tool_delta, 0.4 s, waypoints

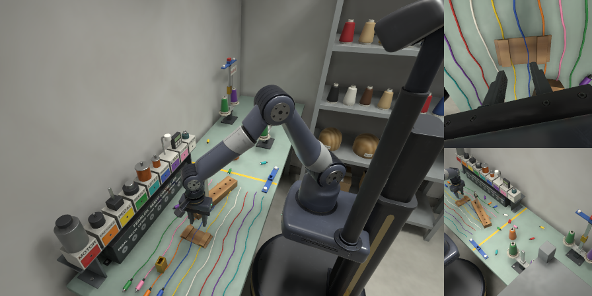R -106 741 588, 1 100 1, -97 0 26, 40. Base. Camera 830, -1 57 82, 100 2 0

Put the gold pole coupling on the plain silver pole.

R645579505499501504500
